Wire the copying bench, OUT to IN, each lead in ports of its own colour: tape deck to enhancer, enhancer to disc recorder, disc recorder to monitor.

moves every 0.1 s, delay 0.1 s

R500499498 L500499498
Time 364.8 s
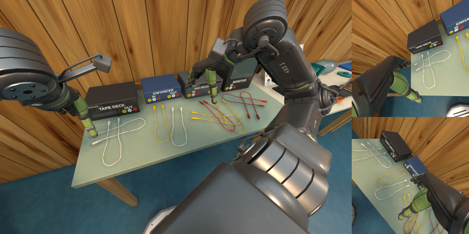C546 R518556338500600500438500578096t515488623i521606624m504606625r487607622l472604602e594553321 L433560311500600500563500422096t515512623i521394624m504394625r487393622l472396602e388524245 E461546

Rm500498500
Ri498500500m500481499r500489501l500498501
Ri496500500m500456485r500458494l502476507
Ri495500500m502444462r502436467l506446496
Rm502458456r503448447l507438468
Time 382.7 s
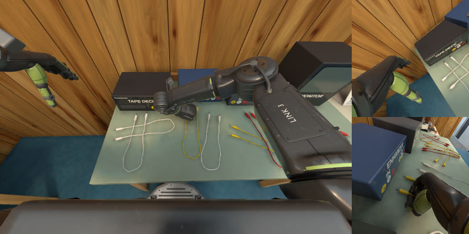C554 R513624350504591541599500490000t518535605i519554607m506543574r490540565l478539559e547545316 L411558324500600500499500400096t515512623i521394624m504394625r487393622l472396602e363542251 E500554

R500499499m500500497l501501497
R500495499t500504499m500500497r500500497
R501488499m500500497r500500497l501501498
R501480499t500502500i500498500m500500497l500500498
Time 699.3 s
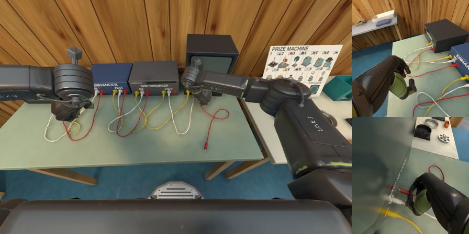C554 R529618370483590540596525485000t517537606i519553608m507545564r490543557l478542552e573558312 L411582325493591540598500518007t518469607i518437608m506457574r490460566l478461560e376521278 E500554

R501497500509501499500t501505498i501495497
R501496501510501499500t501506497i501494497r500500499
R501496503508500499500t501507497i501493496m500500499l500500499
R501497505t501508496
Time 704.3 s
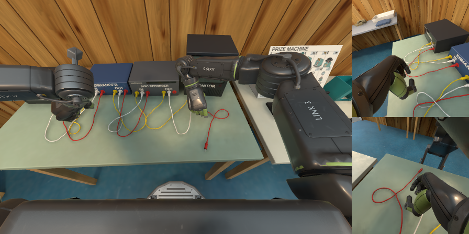C554 R533607340547588510494514401007t518531607i518563608m506543574r490540566l478539559e562542315 L411582325493591540598500518007t518469607i518437608m506457574r490460566l478461560e377521278 E500554

R502500490499517501500e508499499
R502500490499518501500e509494498
R502499490499518501500e510495498
R503498491499518502500
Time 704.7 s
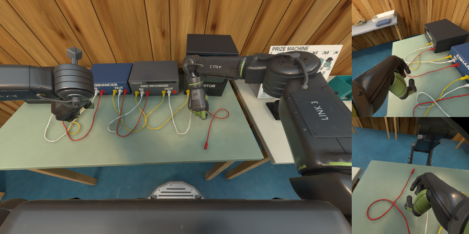C554 R533607335547588495468512406007t518531607i518563608m506543574r490540566l478539559e566541314 L411582325493591540598500518007t518469607i518437608m506457574r490460566l478461560e377521277 E500554

R503499491499518502500
R502499490499518502500
R503499490499518501500
R503499490499518501500
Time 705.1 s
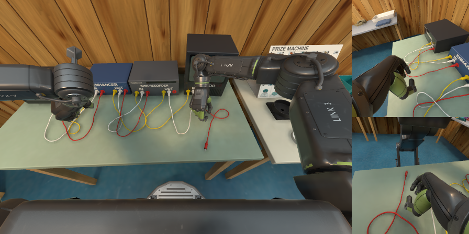C554 R533607331541589482443510419007t518531607i518563608m506543574r490540566l478539559e575541312 L411582325493591540598500518007t518469607i518437608m506457574r490460566l478461560e376521277 E500554

R502499490499518502500
R502499490499518502500
R503499490500518502500
R503499490500518502500e525506489
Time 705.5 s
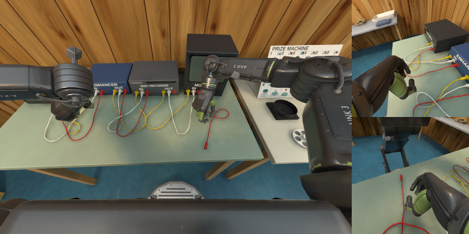C554 R534607326533590470422508438007t518531607i518563608m506543574r490540566l478539559e585541308 L411582325493591540598500518007t518469607i518437608m506457574r490460566l478461560e376521277 E500554

R503499490499518501500e524506488
R503500490499518501500e523502487
R503500490500518502500e523500486
R503499490500518502500
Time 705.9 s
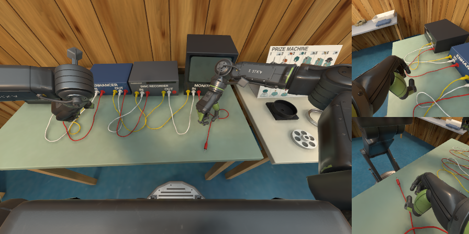C554 R534608322521590462408506462007t518531607i518563608m506543574r490540566l478539559e595543302 L411582325493591540598500518007t518469607i518437608m506457574r490460566l478461560e376521278 E500554

R503499489500518502500
R503499490501518502500
R503499490501518501500
R502499490500518501500
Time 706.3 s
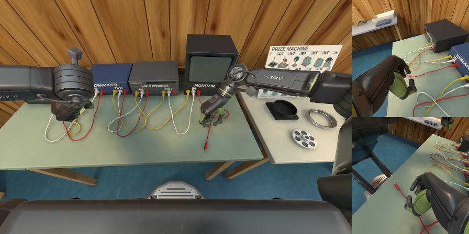C554 R534607317508591459401504489007t518531607i518563608m506543574r490540566l478539559e605543293 L411582325493591540598500518007t518469607i518437608m506457574r490460566l478461560e376521278 E500554

R502499490500518502500
R503499489501518502500
R503499489501518501500
R502501490501517501500
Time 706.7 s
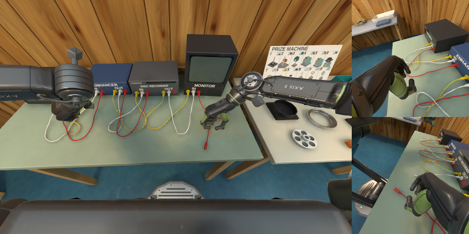C554 R534607313495591459401502517007t518531607i518563608m506543574r490540566l478539559e614542283 L411582325493591540598500518007t518469607i518437608m506457574r490460566l478461560e376521278 E500554

R502503491501516501500
R502510493500512501500
R501516495500507501500
R500512497
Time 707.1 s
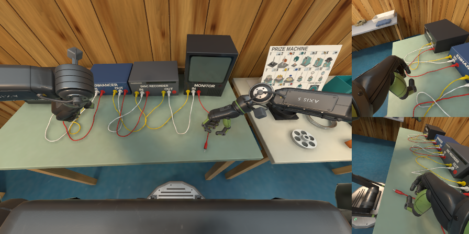C554 R535612310486591461406500534007t518531607i518563608m506543574r490540566l478539559e618544277 L411582325493591540598500518007t518469607i518437608m506457574r490460566l478461560e376521278 E500554

hold
hold
hold
hold
R496507495
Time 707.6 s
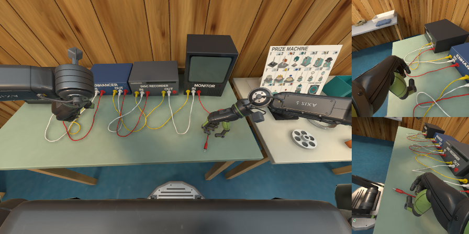C554 R535613310486591462406500535007t518531607i518563608m506543574r490540566l478539559e619544277 L411582325493591540598500518007t518469607i518437608m506457574r490460566l478461560e376521278 E500554

R491515492
R489518490500501500500
R490519491
R494516494
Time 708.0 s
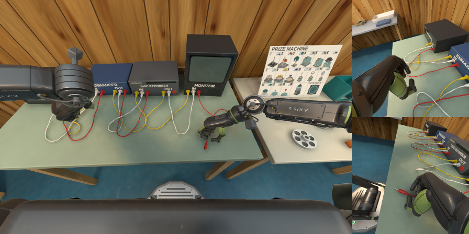C554 R530621307485591462407500536007t518531607i518563608m506543574r490540566l478539559e617547279 L411582325493591540598500518007t518469607i518437608m506457574r490460566l478461560e376521278 E500554

R498511497
R500505499501500500500
hold
hold
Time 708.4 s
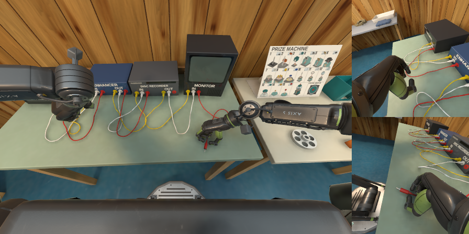C554 R530623306485591462407500536007t518531606i518562608m506543574r490540566l478539559e616548280 L411582325493591540598500518007t518469607i518437608m506457574r490460566l478461560e376521278 E500554

hold
hold
Rt499505500i500495500
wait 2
Ri501495500
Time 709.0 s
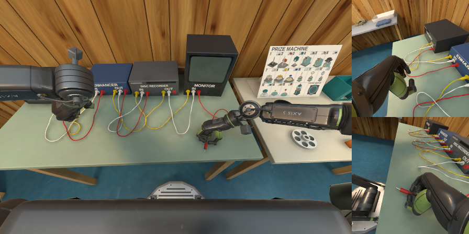C554 R530623306485591462407500536001t518535606i518558608m506543574r490540566l478539559e616548280 L411582325493591540598500518007t518469607i518437608m506457574r490460566l478461560e376521278 E500554

Ri501495500
Rt500497500
Rt500497500i499500500
Rt500500499i500499499m500500499
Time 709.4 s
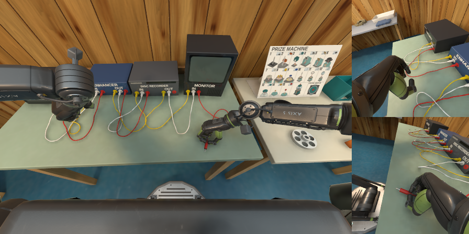C554 R530624306485591462407500536000t518534606i519554608m506543574r490540566l478539559e616548280 L411582325493591540598500518007t518469607i518437608m506457574r490460566l478461560e376521278 E500554

R501501498t500504499i500496498m500500497r500500497l501500497
Rt500505499i501496498
R501498499m500500497r500500497
R500494499t500504499i501496499m500500497r500500497l501500498
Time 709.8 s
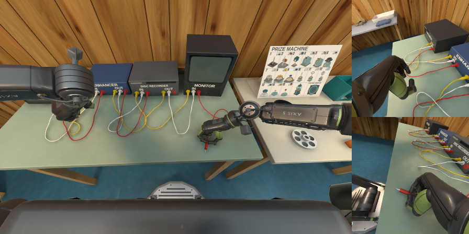C554 R530624306485591462407500536000t518536605i519553607m506543571r490540563l479539557e616548280 L411582325493591540598500518007t518469607i518437608m506457574r490460566l478461560e376521278 E500554

R500489499i500497499m500500497r500500497l500500498
R500485499t500502499i500498499m500500497l500500498
R500487499i500498499m500500497r500501498l500501498
Rl500501499
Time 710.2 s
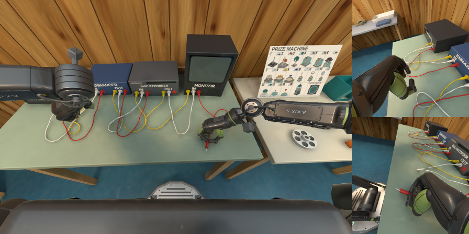C554 R530619306485591462407500536000t518536606i519553607m506544568r490540560l479540554e617546279 L411582325493591540598500518007t518469607i518437608m506457574r490460566l478461560e376521278 E500554

Rm500501500
Rm500500501r499501500l500500501
hold
hold
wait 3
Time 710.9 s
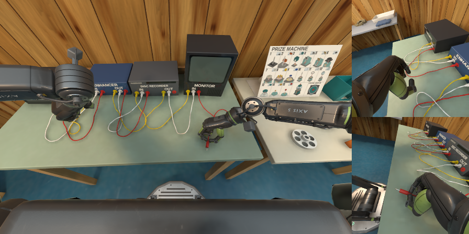C554 R530619306485591462407500535000t518536606i519553607m506544568r490541560l478540555e617546279 L411582325493591540598500518007t518469607i518437608m506457574r490460566l478461560e376521278 E500554

R500487499500499500500t500503499i500497499e499491500 L506499505500504500500t500495499i501505500
R499475499500497500500t500504499m500501499r500501499l500500499e499488500 L513500511500509500500
R498474501500491500500m500501498 L520500517501513500500i500505500
R498478502500485500500i501496498r500501498l500501498 L524501521501516500500t500498500i500505500
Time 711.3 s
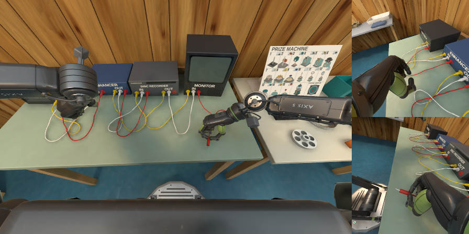C554 R530610306488591461404500529000t517536606i519553608m506544567r490542559l478541554e617542280 L417582330497591541600500507001t518465606i519442608m506457574r490460566l478461560e379519281 E500554

R497481504500482500500m500500498 L526500523501518500500i500505500
R497485504500482500500 L526500524501519500500t500504501i501505500
R497486503500482500500 L526500524501519500500t500502500i500501499
R497486502500481500500t500504498 L526500523502518499500t500498499i500503498m500500499r500500499l501500499
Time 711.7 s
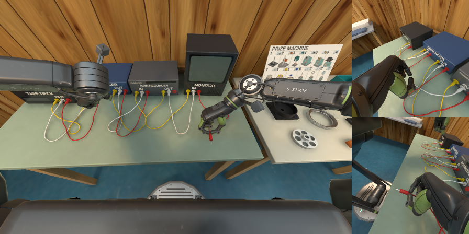C554 R529603308499592460400500502000t517536606i519553608m506544565r490542558l478541553e611540287 L429582341508591541598501479000t518466607i519446608m506457574r490460566l478461560e384518287 E500554

R497485502500481500500 L526501523502518499500t500496500i500503500m500500501r500500501l501500500e509498510
R497486503500482499500 L526501524501518499500t500495500
R497486503500482499500 L526500524501518499500t500496500m500499501r500500501
R497486502499482500500 L526500524501518499500t500496500
